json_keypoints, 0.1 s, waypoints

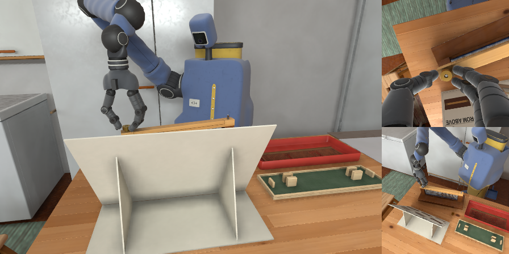R 718 -78 1039, -1 -1 -100, -24 97 0, 31, tips 0 -27 177, 15 26 178, -15 26 178. Base. Camera 1318 403 1283, -87 -36 -33, -37 93 -2
{"arm": {"points": [719.0, -77.2, 1159.3, 724.3, -102.4, 1039.4, 712.3, -53.3, 1039.2], "thumb": [0.0, -27.3, 176.6], "index": [15.2, 25.8, 177.9], "middle": [-15.2, 25.8, 177.9]}, "base": [0.0, 0.0, 0.000]}

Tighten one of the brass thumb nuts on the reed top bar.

{"arm": {"points": [720.4, -76.8, 1159.1, 738.5, -93.4, 1038.9, 700.2, -59.9, 1039.3], "thumb": [0.0, -27.1, 176.6], "index": [15.2, 25.7, 177.8], "middle": [-15.2, 25.6, 177.8]}, "base": [0.4, -0.1, 0.000]}
